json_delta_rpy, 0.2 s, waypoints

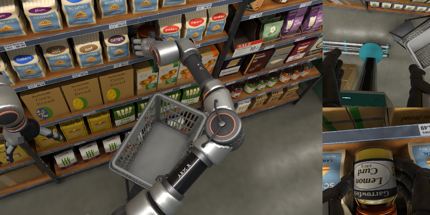R 720 -536 1220, 81 0 -58, 0 100 0, 65, tips 0 -44 145, 23 38 146, 0 38 146, -23 34 146. L 407 -60 1231, 0 0 -100, 0 -100 0, 126, tips 0 76 145, 23 -74 147, 0 -74 147, -23 -74 147. Camera -25 -248 2050, 45 -25 -86, -36 -93 7

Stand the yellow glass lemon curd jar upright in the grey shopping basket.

{"right": {"position": {"x": -73.6, "y": 0.1, "z": 2.5}, "rotation": {"roll": -0.3, "pitch": 0.6, "yaw": 0.1}, "grip": 0.40, "thumb": {"thumb_x": 0.0, "thumb_y": 28.9, "thumb_z": -5.9}, "index": {"index_x": 0.0, "index_y": -18.0, "index_z": -2.9}, "middle": {"middle_x": 0.0, "middle_y": -18.1, "middle_z": -2.9}, "ring": {"ring_x": 0.0, "ring_y": -15.9, "ring_z": -2.9}}, "left": {"position": {"x": -1.7, "y": 0.5, "z": 0.5}, "rotation": {"roll": 0.0, "pitch": -0.1, "yaw": 0.0}}}
